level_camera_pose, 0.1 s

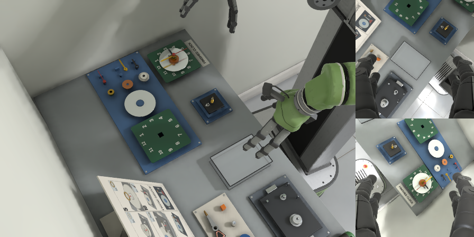R 93 840 796, -32 85 -43, -95 -31 9, 126, tips 18 -74 147, 18 74 147, -18 74 147, -18 -74 147. L 213 841 454, -39 91 14, 38 2 93, 126, tips 18 74 147, 18 -74 147, -18 -74 147, -18 74 147. Base. Camera 1054, 1 87 49, 100 -1 0
R523710449468585457405469509126t500500500i500500500m500500500r500500500 L553710364461591514538502593126t500500500i500500500m500500500r500500500 B500500500

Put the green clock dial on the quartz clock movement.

L553710363461591514538502593126 B501500500
